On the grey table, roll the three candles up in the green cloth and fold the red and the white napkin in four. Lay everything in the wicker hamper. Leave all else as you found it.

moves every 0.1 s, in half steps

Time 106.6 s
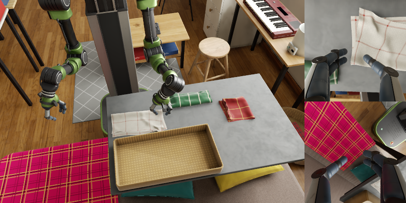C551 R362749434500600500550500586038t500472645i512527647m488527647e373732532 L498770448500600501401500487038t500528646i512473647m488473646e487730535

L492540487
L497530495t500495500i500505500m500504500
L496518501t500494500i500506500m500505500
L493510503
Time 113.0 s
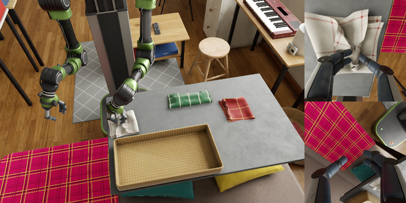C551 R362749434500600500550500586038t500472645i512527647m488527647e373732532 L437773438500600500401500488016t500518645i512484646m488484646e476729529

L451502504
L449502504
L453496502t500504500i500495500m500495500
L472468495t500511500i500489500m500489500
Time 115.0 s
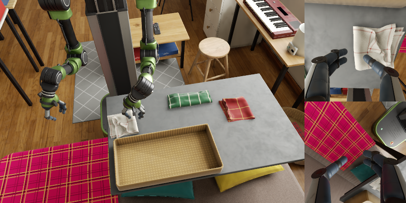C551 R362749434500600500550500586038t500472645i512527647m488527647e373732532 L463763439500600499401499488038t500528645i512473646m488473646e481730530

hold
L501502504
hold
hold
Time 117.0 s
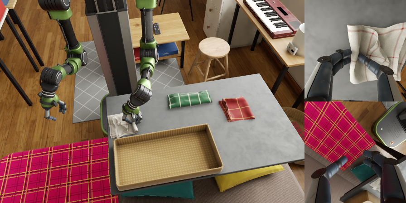C551 R362749434500600500550500586038t500472645i512527647m488527647e373732532 L458776438499600500401499484016t500517645i512484646m488484646e481730532

L496506501t500496500i500504500m500504500
L495506503t500496500i500505500m500504500
L495506503i500505500m500504500
L495506503t500496501i500505500m500505500
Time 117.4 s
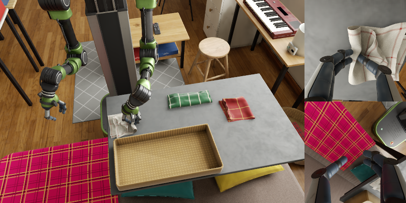C551 R362749434500600500550500586038t500472645i512527647m488527647e373732532 L457776438500600500401500484009t500513645i512487647m488487647e480730531

Li500506500m500505500
L497504504t500501500i500507499m500506499
L495496503i500508499m500507499
L491486503i500509499m500507499
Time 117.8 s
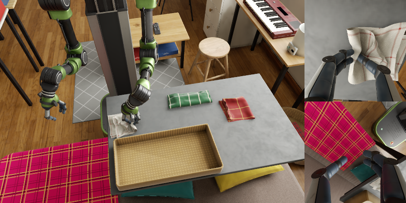C551 R362749434500600500550500586038t500472645i512527647m488527647e373732532 L457775438500600500401500484006t500513645i512490648m488490647e480730531

L484470499i500508499m500506499
L480458499i500507499m500506500
L478450498m500505500
L478452500i500502499m500503500
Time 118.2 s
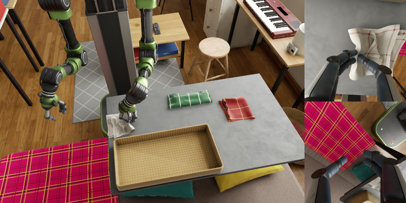C551 R362749434500600500550500586038t500472645i512527647m488527647e373732532 L455770438500600500401500484001t500514645i512497647m488495647e480730530

L484466501t500496499i500504498m500503498
Lt500493498i500505497m500504497
hold
hold
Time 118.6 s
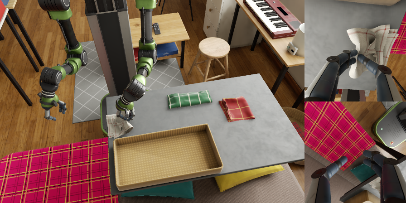C551 R362749434500600500550500586038t500472645i512527647m488527647e373732532 L452765437500600500401500484000t500514645i512497647m488496647e479729529

hold
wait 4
L486476500498500500500
L468450497496500499500
L448420493492500499500
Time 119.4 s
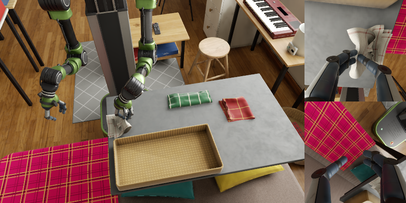C551 R362749434500600500550500586038t500472645i512527647m488527647e373732532 L449760437500600499401500484000t500514645i512497647m488496647e478729528

L440406496492500499500
L442392494490498498500
L450384494490498498500
L469378493490498498500
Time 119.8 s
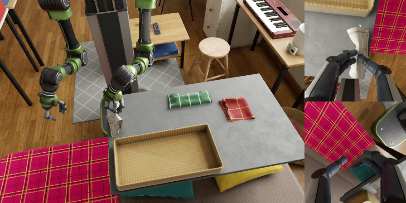C551 R362749434500600500550500586038t500472645i512527647m488527647e373732532 L440742435501600493401500483000t500514645i512497647m488496647e475727522

L485376491492498499500
L499374492
L509380485496500499500
L512416453
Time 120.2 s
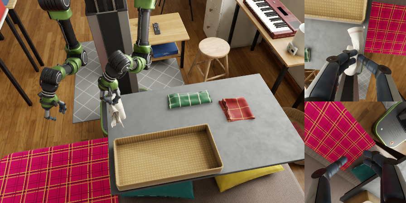C551 R362749434500600500550500586038t500472645i512527647m488527647e373732532 L440721433502599490402500483000t500514645i512497647m488496647e471723512

L514456417
L515488389499500506500
L517500377496500512500
L519502375491500517500
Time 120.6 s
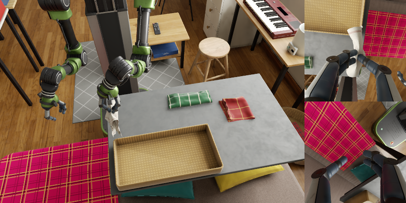C551 R361750434500600500550500586038t500472645i512527647m488527647e373732532 L442718414498599489402496483000t500514645i512497647m488496647e471715498

L519502375489502518500
L519502377488502520500
L519504377488502522500
L520518384488500522500
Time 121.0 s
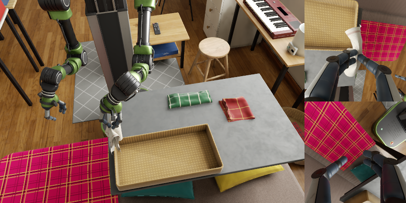C551 R362749434500600500550500586038t500472645i512527647m488527647e373732532 L444718396489598485402486484000t500514645i512497647m488496647e475707488

L522538392486500522500
L523570423486500522500
L524594455486500522500
L523600486488500520500
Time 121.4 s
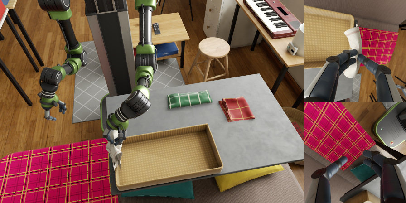C551 R362750434500600500550500586038t500472645i512527647m488527647e373732532 L448729380475594478405472486000t500514645i512497647m488496647e479702483

L520592499489500516500
L529578507492500511500
L541568509493500505500
L553560511496500499500
